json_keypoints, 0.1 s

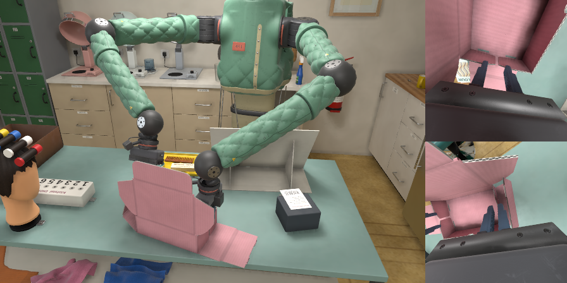R 893 -193 1038, 39 -1 -92, -11 -99 -4, 9. L 919 49 959, 1 -1 -100, -99 11 -1, 36. Base. Camera 1652 298 1638, -85 -27 -45, -30 95 0
{"right": {"points": [845.8, -192.1, 1148.1, 894.9, -178.8, 1038.4, 891.6, -208.0, 1037.3]}, "left": {"points": [918.1, 49.9, 1079.2, 891.4, 51.8, 958.9, 947.1, 45.5, 959.5]}, "base": [0.0, 0.0, 0.000]}

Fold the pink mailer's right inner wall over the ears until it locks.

{"right": {"points": [838.8, -264.0, 1145.4, 890.8, -203.8, 1049.1, 883.7, -269.8, 1028.9]}, "left": {"points": [917.3, 49.6, 1070.6, 889.8, 51.9, 950.4, 946.4, 45.4, 950.8]}, "base": [0.0, -0.1, 0.000]}
